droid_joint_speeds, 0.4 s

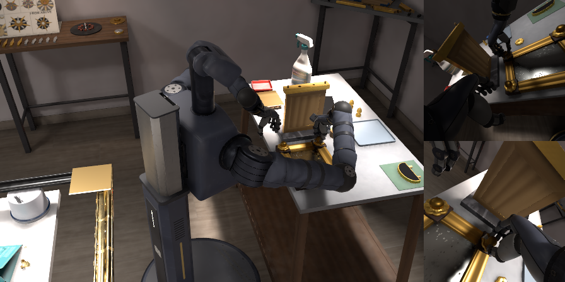R joints 66 22 -60 79 76 -70 -22, 601 -22 804, 0 -2 -100, 36 93 -1, 17, tips 16 31 124, 21 64 125, 4 63 125, -12 59 122, -28 61 109. L joints 93 36 -94 138 53 -94 102, 406 80 854, 0 0 -100, -100 1 0, 58, tips 15 -10 124, 21 -84 126, 4 -83 125, -12 -84 122, -28 -86 109. Torso joints 555. Base. Camera -561 -975 1887, 44 67 -60, 83 -56 -2

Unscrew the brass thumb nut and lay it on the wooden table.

[0.30, -0.55, 0.03, -1.26, 0.69, -0.90, -2.25, 0.97, -0.003, -0.001, -0.001, 0.000, 0.000, 0.000, 0.000, 0.000, 0.000, 0.000, 0.000, 0.000, 0.000, 0.000, 0.000, 0.00, 0.00, 0.00, 0.00, 0.00, 0.00, 0.00, 0.40, 0.000, 0.000, 0.000, 0.000, 0.000, 0.000, 0.000, 0.000, 0.000, 0.000, 0.000, 0.000, 0.000, 0.000, 0.000, 0.000, 0.000, 0.000, 0.000]
